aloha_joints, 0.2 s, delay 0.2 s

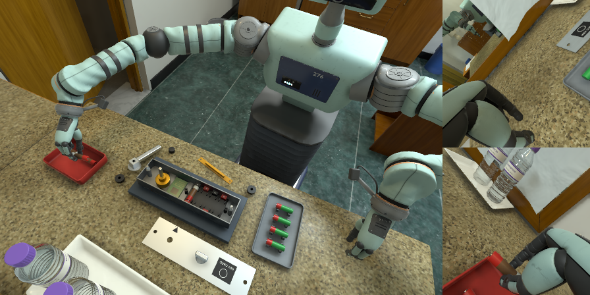R joints 74 73 -51 54 127 -56 -17, 709 -451 71, 14 13 -98, 93 32 17, 3, tips 13 28 104, 13 49 105, 6 38 53. L joints 100 92 -82 125 84 -76 94, 546 281 111, 1 0 -100, -99 -11 -1, 9, tips 13 -24 105, 13 -55 105, 5 -37 63. Torso joints 118. Base. Camera 852 72 646, -56 -27 -79, -52 85 8
[1.750, 1.602, -1.423, 2.184, 1.466, -1.318, 1.643, 0.11, 0.013, -0.024, 0.105, 0.013, -0.055, 0.105, 0.005, -0.037, 0.063, 1.292, 1.271, -0.895, 0.938, 2.219, -0.970, -0.297, 0.03, 0.013, 0.028, 0.104, 0.013, 0.049, 0.105, 0.006, 0.038, 0.053, 0.118, 0.000, 0.000, 0.000]

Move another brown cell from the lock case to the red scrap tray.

[1.750, 1.602, -1.423, 2.184, 1.466, -1.318, 1.643, 0.12, 0.013, -0.023, 0.105, 0.013, -0.054, 0.105, 0.005, -0.037, 0.063, 1.290, 1.232, -0.878, 0.721, 2.149, -0.869, -0.262, 0.00, 0.014, 0.040, 0.101, 0.015, 0.037, 0.101, 0.006, 0.037, 0.053, 0.118, 0.000, 0.000, 0.000]
